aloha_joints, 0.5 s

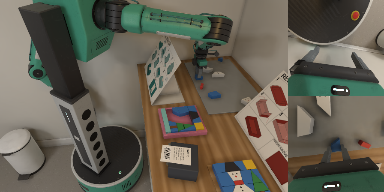R joints 75 75 -107 99 -100 60 77, 475 -500 901, -1 0 -100, -76 -65 1, 32. L joints -27 14 -26 66 1 -36 69, 85 241 467, -1 0 -100, -64 76 0, 110. Torso joints 783. Base. Camera -564 -813 1593, 63 45 -63, 55 -83 -5
[-0.464, 0.253, -0.459, 1.149, 0.016, -0.630, 1.206, 1.00, 1.303, 1.301, -1.876, 1.732, -1.749, 1.040, 1.350, 0.30, 0.783, 0.000, 0.000, 0.000]

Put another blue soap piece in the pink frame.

[-0.465, 0.253, -0.459, 1.150, 0.015, -0.630, 1.207, 1.00, 1.342, 1.404, -1.834, 1.821, -1.739, 1.114, 1.402, 0.24, 0.783, 0.000, 0.000, 0.000]
